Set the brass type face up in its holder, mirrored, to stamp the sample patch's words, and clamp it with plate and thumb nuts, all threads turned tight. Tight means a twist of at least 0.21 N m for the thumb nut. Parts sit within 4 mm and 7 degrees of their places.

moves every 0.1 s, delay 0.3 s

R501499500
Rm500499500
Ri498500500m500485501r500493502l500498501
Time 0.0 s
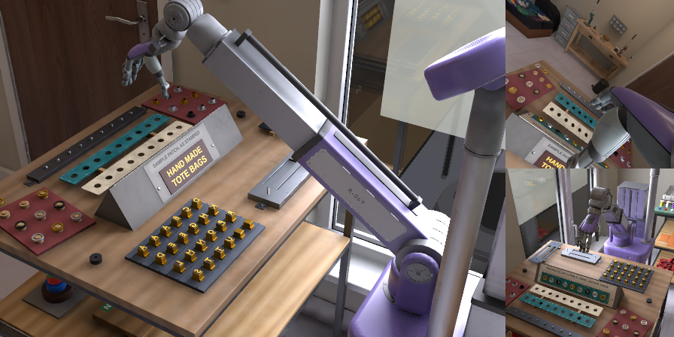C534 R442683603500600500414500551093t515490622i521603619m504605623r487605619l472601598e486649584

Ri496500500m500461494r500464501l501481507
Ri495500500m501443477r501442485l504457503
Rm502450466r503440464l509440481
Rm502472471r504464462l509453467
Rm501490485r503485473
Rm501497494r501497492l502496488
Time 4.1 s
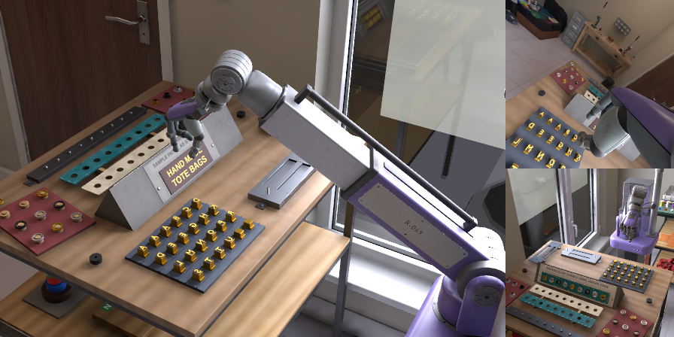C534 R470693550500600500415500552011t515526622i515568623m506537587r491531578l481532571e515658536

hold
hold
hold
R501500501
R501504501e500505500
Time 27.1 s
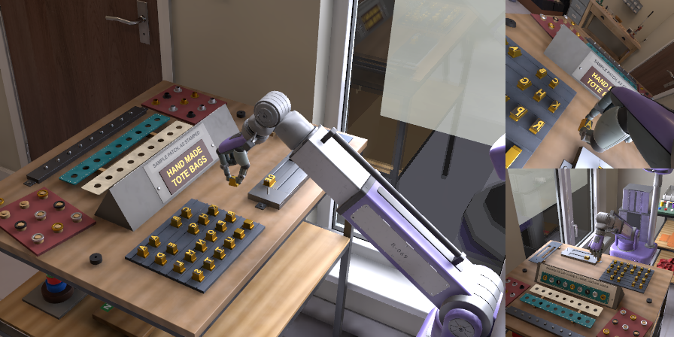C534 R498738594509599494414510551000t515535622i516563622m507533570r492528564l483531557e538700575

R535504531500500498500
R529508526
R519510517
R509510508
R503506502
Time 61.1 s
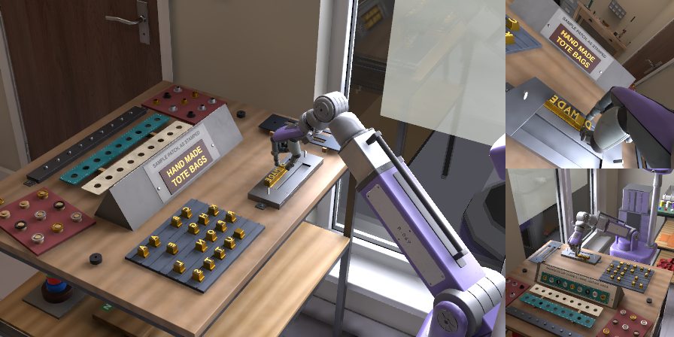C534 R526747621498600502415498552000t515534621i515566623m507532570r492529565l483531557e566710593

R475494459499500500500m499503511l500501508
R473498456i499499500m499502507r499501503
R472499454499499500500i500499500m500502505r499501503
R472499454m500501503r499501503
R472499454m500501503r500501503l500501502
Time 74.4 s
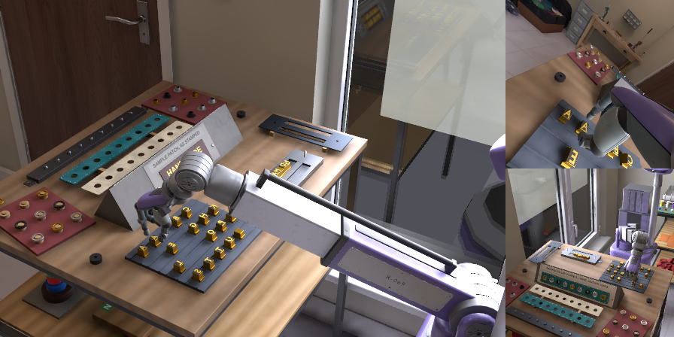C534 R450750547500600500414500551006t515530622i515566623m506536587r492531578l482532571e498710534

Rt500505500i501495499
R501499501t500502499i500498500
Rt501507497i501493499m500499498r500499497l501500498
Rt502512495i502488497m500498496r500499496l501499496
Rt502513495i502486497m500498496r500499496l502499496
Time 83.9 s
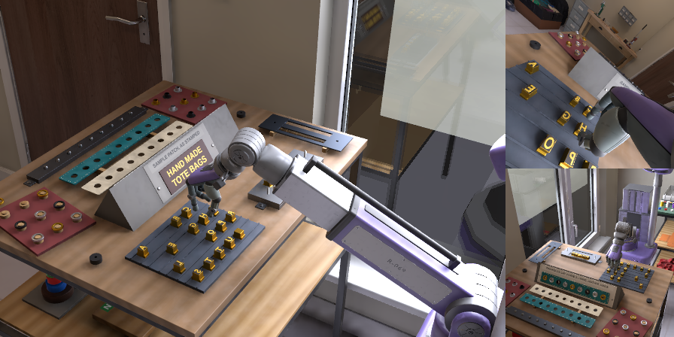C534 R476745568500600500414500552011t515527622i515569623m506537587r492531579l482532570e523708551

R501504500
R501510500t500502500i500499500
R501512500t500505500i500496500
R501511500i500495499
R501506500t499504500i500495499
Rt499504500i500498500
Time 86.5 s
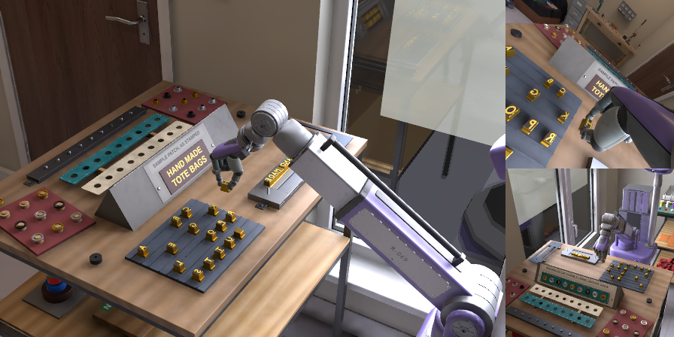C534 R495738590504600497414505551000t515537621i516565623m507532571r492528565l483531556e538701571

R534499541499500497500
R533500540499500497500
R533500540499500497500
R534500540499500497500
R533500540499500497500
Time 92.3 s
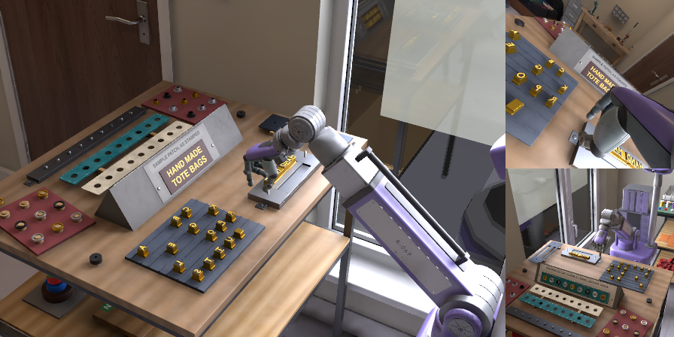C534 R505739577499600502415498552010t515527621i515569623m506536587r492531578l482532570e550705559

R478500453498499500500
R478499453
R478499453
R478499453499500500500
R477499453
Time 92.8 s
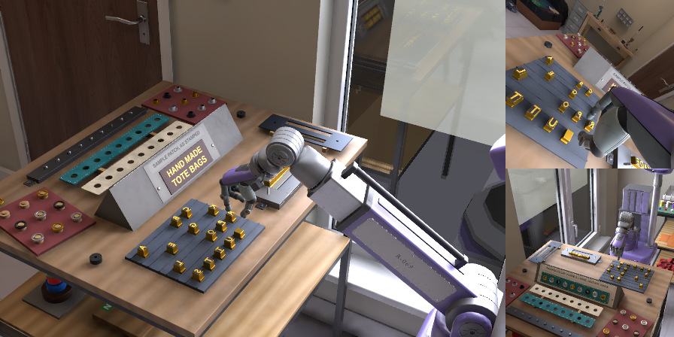C534 R492739552499600501415499552010t515527621i515569623m506536587r492531578l482532570e539704539

R478500454
R478501454
R480505458
R484510466
R491513480
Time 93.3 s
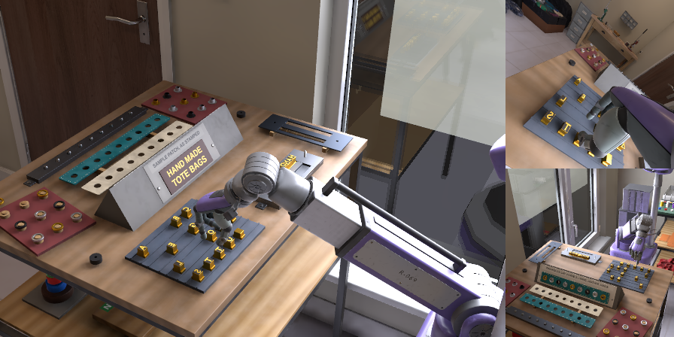C534 R481740529500600500415500552010t515527621i515569623m506536587r492531578l482532570e527704518

R497512492
R500507499
hold
R501499501
hold
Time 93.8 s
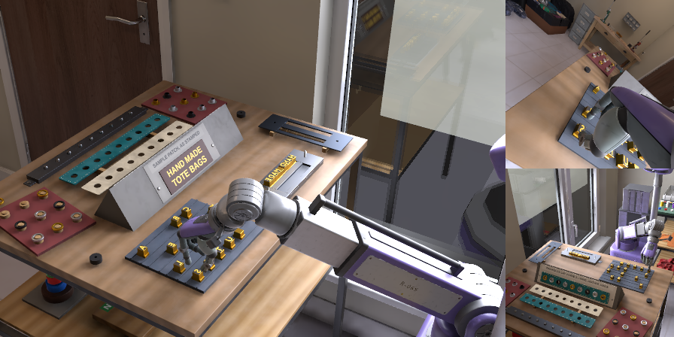C534 R476745519500600500415500552010t515527621i515569623m506536587r492531578l482532570e523708510

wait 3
R501499501
hold
R501499501
hold
R501499501
R501502501
R501507501
R502511500500500499500t500502500
R502512500t500504501i500498500
R502509500
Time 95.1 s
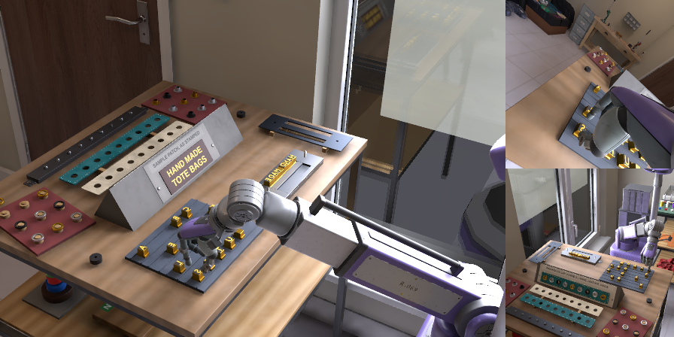C534 R476746519500600500414500552010t515527621i515569623m506536587r492531578l482532570e524710510

Rt500504500i500498500
R501500501t500505500i500498500
Rt500505500i500498500
Rt500504500i500497500
Rt500499500i501496500
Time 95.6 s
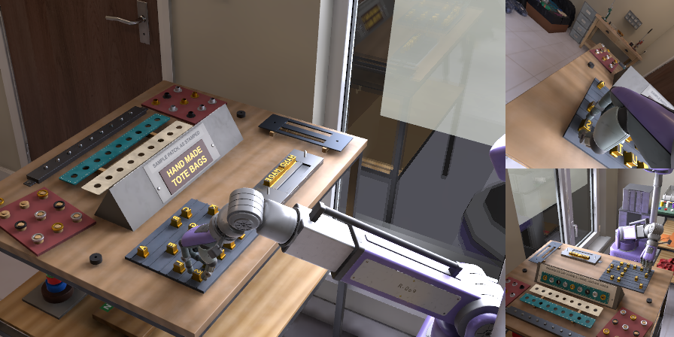C534 R477751519500600500414500552004t515532622i515566623m506536587r492531578l482532570e524713510

Rt500504498i500495499m500500499l501500500
Rt501509496i501491498m500498496r500499497l501500497
Rt502515494i502488497r500499496l502499496
R501496500t502513495m500498496r500499496
R501489501m500498496r500499496l502499496
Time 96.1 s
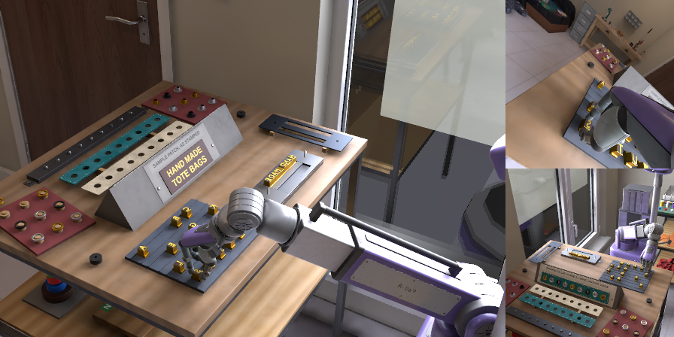C534 R476751519500600500414501552001t515534622i515564622m506536586r492531578l482532570e524713510

R503481504t501512496i501488497m500498496r500499496l501499496
R506475510m500499496r500499496l501499496
R511474519m500499496r500499496l501500496
R516480528m500499496r500499496l501500497
R521487537499500499500m500499496r500499496l501500497
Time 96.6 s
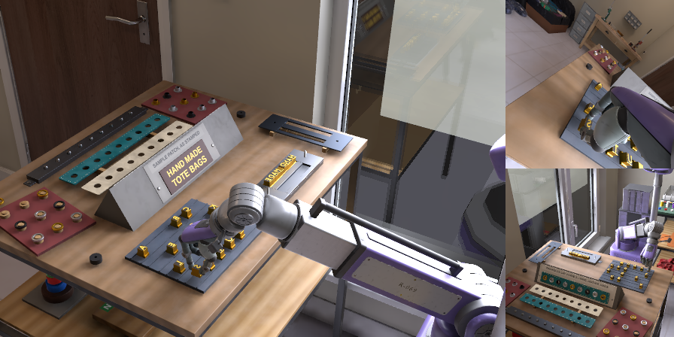C534 R478744521500600500414500552000t515536621i516564622m506533579r492529572l483530563e524707512

R525494544499500498500m500499496r500499496l500500498
R528498548499500497500
R528499548499500497500m500500497r500500497l500501499
R528499548499500497500
R528499549499500497500
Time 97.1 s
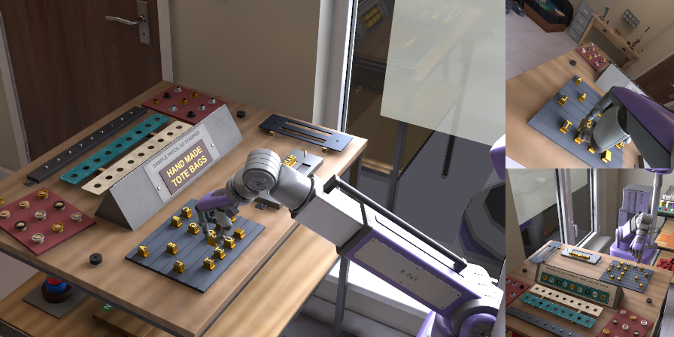C534 R489738540503600498414503552000t515536621i516564622m507532573r492528567l483530558e534702529

R528499549499500497500m500500498r499501498
R528499549499500497500
R528499549499500497500
R528499548499500497500
R528500549499501497500
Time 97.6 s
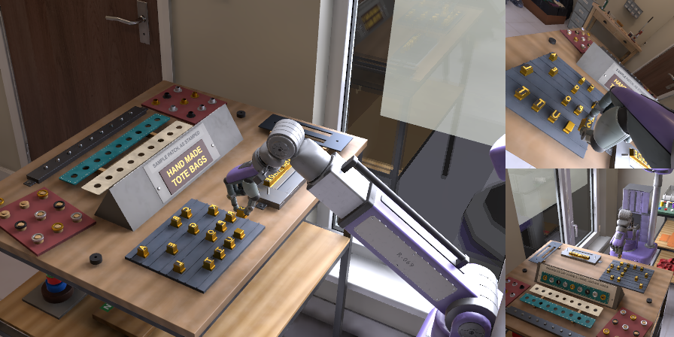C534 R504738566508600495415509551000t515536621i516564622m507532571r492528565l483531557e545701551

R527500548499501497500
R526502546
R524505542
R519509532
R511511518
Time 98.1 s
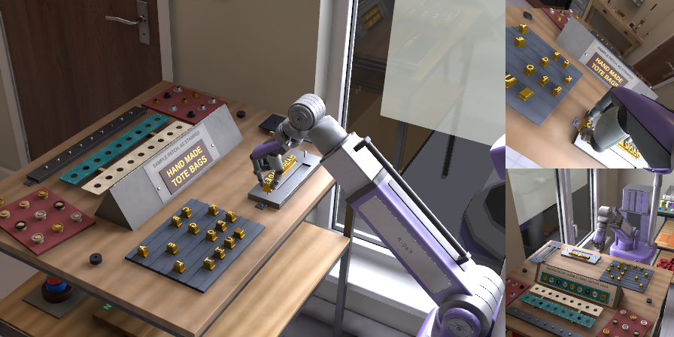C534 R518738589512599492415514551000t515536621i516564622m507532570r492529565l483531557e555701573

R505509507
R502504502
hold
hold
hold
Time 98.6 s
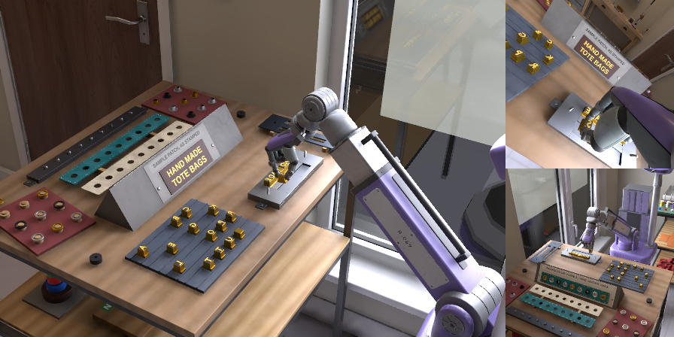C534 R525743600512599492415514551000t515536621i516564622m507532570r492529565l483531557e559704580

hold
R500500500
hold
R500500499
hold
R501499500
hold
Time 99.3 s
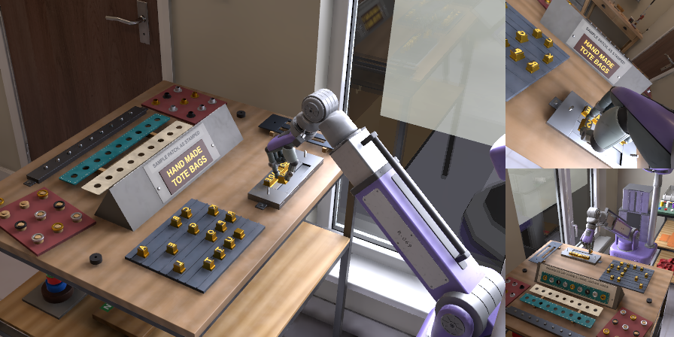C534 R525743600512599493416514552000t515536621i516564622m507532570r492529565l483531557e559705580

R501500500
R501503500501500500500
R502506500502500500500
R502508499
R501509499
R500508500
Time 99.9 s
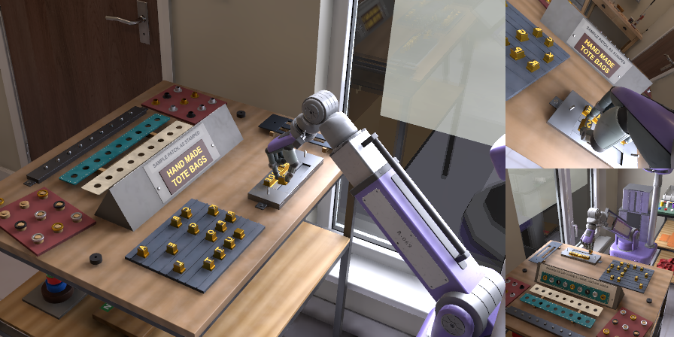C534 R525745600512599494416514552000t515536621i516564622m507532570r492529565l483531557e560706579

R500505500
R499503500
R499501500500500501500
R500501499502500504500
R502502498504500507500
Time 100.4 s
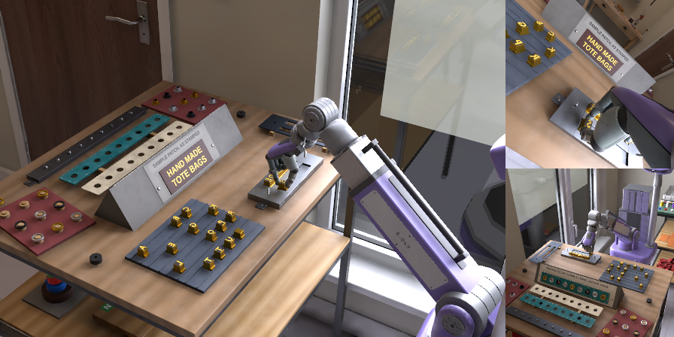C534 R525748600512599494416513552000t515536621i516564622m507532570r492529565l483531557e560709578

R503503498505500508500
R504503498504500508500
hold
R501500500501500502500
hold
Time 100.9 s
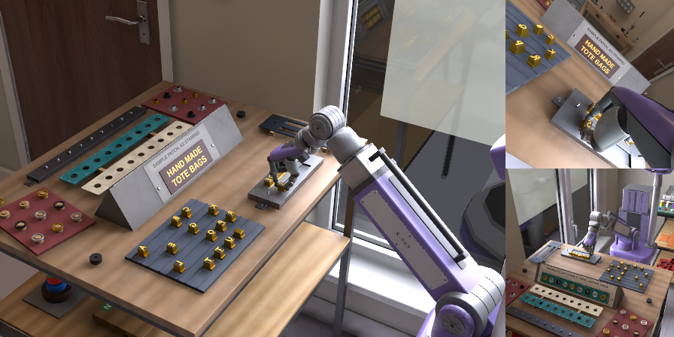C534 R525750599500600501415500552000t515536621i516564622m507532570r492529565l483531557e566714575

hold
Rt501508497i501490498
R501500500500501500500t500503499i500497499r500500499
Rt500499500i500501500r500499500
R500498500500500500500r499500500
R500493500t500499500r500501500
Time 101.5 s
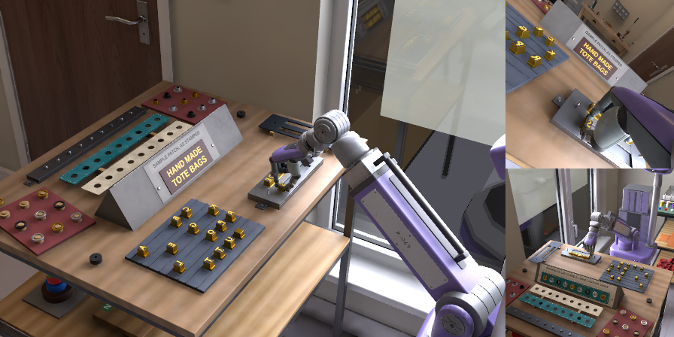C534 R525750599500600502415499553000t515536621i515564622m507532570r492529565l483531557e567715574

R499487499t500499500i500501500
R494481495t500498500i500502500r500500499
R488479491t500496500i500503500m500500503r500500503l500500502
R480482484t500494500m500499507l500499505
R473488479t500495500i499502500m500502510r499502509l499501507
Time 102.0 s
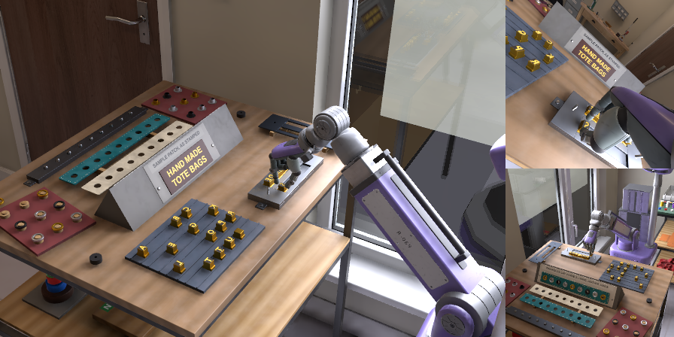C534 R524745598500600502415499553001t515534622i515566622m507532570r492529565l483531557e565710573

R465493473499499500500m500502506l500500505
R460497469i500500501m500501504r499502506l500502508
R458499467t500499500m500501503r500501504
R458500467i500499500m500501503l500501505
R458499467m500501503
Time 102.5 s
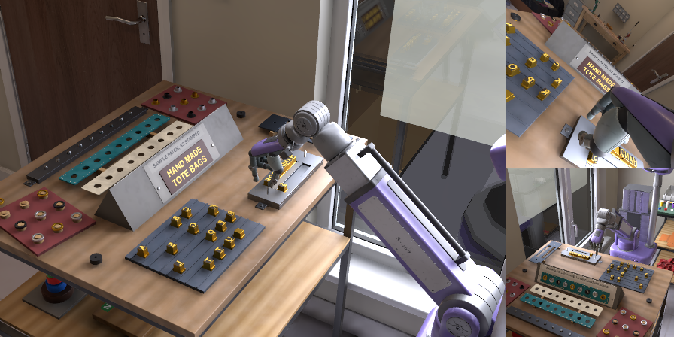C534 R508739586500600501415500552009t515528622i515569623m507533580r491531575l483531565e551705565

R457499467499499500500m500501503
R457500467m499501503
R459501468m499501503
R465506472499500501500m500501502
R472510478m500501501
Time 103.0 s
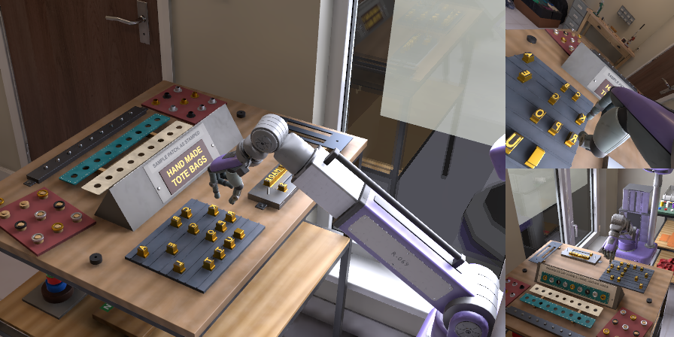C534 R484740569501600501414501551009t515527622i515568623m507535585r491531578l482532570e529703551

R484512487
R493512494
R499507499
hold
hold
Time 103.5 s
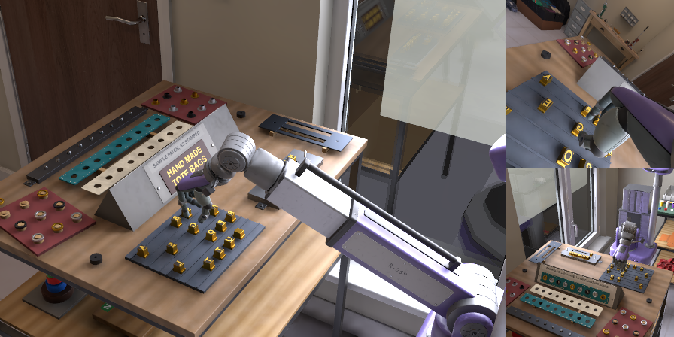C534 R471745558501600500414501551010t515527622i515568623m506536587r491531578l482532570e518707543

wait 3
R502499501
hold
R501499501
hold
hold
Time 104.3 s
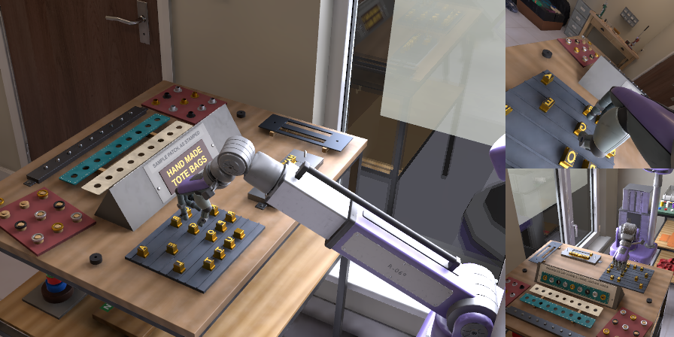C534 R471746559500600500414500551010t515527622i515568623m506536587r491531578l482532570e518708543

R501504501
R501509501t500501500
R501512501t500504501i500497500
R501510500
R501506500t500504500i500497500
Rt500506500i500496500
Ri501495499
